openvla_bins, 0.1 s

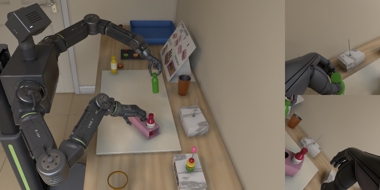R -27 111 1142, 32 71 63, 91 -41 1, 47, tips 12 9 105, 17 69 105, 4 69 105, -11 70 102, -23 72 92. L 73 -115 1446, 3 98 17, -100 2 2, 18, tips 13 -18 104, 20 -49 105, 5 -48 105, -9 -35 47, -18 -36 43. Base. Camera 1009, 3 -79 -61

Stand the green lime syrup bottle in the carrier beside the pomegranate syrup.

128 128 128 128 128 128 150 128 128 128 128 128 128 128 128 128 128 128 128 128 128 128 122 138 114 127 129 125 10 128 128 128 128 128 128 128 128 128 128 128 128 128 128 128 128 128 128
